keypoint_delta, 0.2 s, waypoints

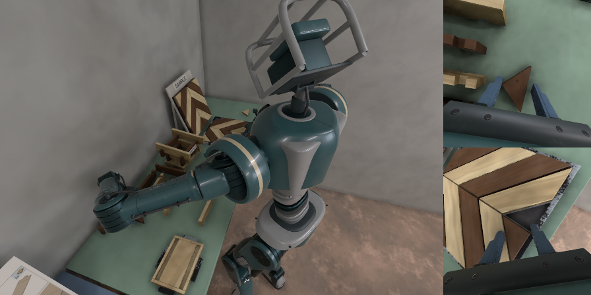R 153 803 1091, -32 86 40, 88 12 45, 51. L -377 815 533, 27 96 -7, -33 3 -94, 56. Base. Camera 837, -1 64 77, 100 2 0

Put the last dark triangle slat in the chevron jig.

R501501501493500496509501503 L501500502498499496498502496 B500500500
